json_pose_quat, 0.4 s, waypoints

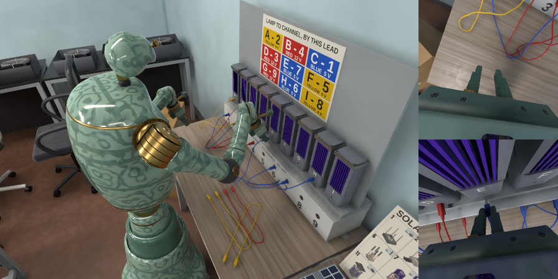R 597 -99 177, 49 -8 -87, -17 -99 0, 11. L 365 276 156, 38 0 -93, 0 -100 0, 28. Base. Camera -108 -829 981, 38 68 -63, 85 -53 -6
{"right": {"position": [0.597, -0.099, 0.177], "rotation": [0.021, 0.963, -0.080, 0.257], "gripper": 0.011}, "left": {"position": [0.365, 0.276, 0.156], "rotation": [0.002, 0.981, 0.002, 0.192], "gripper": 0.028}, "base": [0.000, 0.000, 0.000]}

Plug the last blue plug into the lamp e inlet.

{"right": {"position": [0.610, -0.101, 0.179], "rotation": [0.019, 0.964, -0.081, 0.251], "gripper": 0.005}, "left": {"position": [0.365, 0.275, 0.156]}}
